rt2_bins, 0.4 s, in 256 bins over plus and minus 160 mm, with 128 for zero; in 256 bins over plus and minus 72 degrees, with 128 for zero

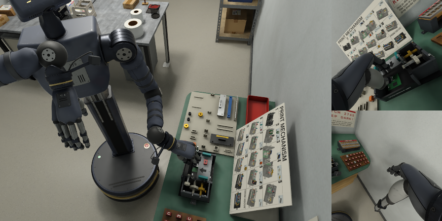R 434 73 476, 0 0 -100, 100 0 0, 96, tips 15 -12 123, 21 106 124, 4 106 125, -13 107 122, -28 104 102. L 448 404 80, 12 23 -97, -44 -86 -26, 10, tips 15 -34 124, 24 -59 126, 6 -60 125, -10 -42 56, -22 -42 51. Base. Camera 861 269 1020, -61 7 -79, 22 97 -8

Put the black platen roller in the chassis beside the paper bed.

0 128 128 128 128 128 128 0 128 128 128 128 128 128 128 128 128 128 128 128 128 128 128 128 128 122 127 126 129 255 128 128 128 128 128 128 128 128 128 128 128 128 128 128 128 128 128 128
